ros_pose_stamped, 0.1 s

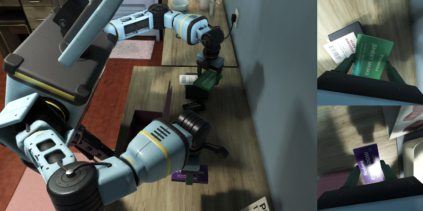R 513 -244 191, 1 0 -100, 4 -100 0, 57. L 562 300 128, 1 0 -100, 87 -50 1, 84. Base. Camera 510 -691 914, -13 70 -70, 99 15 -3
right_pose: {position: {x: 0.5126, y: -0.2437, z: 0.1914}, orientation: {x: -1.000, y: -0.022, z: -0.007, w: 0.002}}
right_gripper: {position: 0.0572}
left_pose: {position: {x: 0.5621, y: 0.3001, z: 0.1281}, orientation: {x: 0.866, y: 0.500, z: 0.005, w: 0.005}}
left_gripper: {position: 0.0844}
base: {forward: 0.0000, left: 0.0000, turn_left: 0.000}

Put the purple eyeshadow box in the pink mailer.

right_pose: {position: {x: 0.5126, y: -0.2438, z: 0.1914}, orientation: {x: -1.000, y: -0.022, z: -0.007, w: 0.001}}
right_gripper: {position: 0.0465}
left_pose: {position: {x: 0.5506, y: 0.3066, z: 0.1331}, orientation: {x: 0.887, y: 0.462, z: 0.001, w: 0.002}}
left_gripper: {position: 0.0731}
base: {forward: 0.0001, left: 0.0000, turn_left: 0.000}
